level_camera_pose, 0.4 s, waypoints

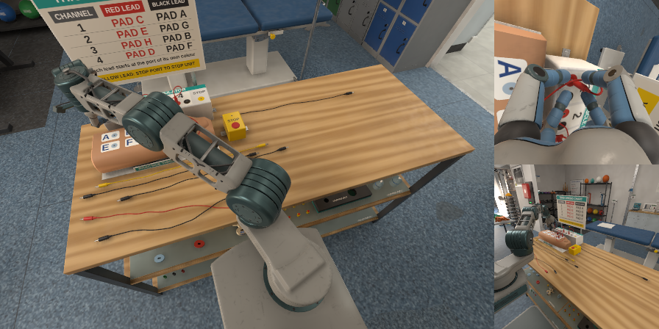R -502 575 617, -29 85 44, 27 -37 89, 32, tips 0 -27 157, 24 0 157, 0 24 157, -25 0 157. Base. Head -18 56. Camera 1526, 0 83 56, 100 0 0
R374644404471585544527463589032t500500500i500500500m500500500r500500500 B500500500 E500500

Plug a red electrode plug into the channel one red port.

R374643405471585544527463589032t500501500i501500500m500502500 E501500
